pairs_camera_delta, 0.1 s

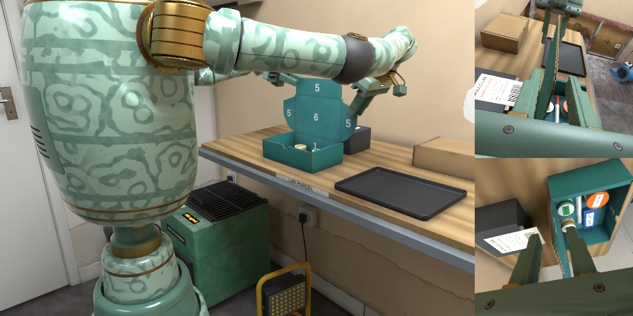R 338 -133 1022, -28 70 65, -80 20 -56, 30. L 201 -252 1177, 57 47 -68, -81 19 -55, 30. Base. Camera 396, -5 -95 -31

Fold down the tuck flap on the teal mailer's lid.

R: position x=-2 y=+4 z=+4 grip=-30 | L: position x=+3 y=+3 z=-5 rotation rx=+0.0 ry=-0.1 rz=-0.1 grip=-30 | base forward=+0 left=+0 turn_left=+0.0
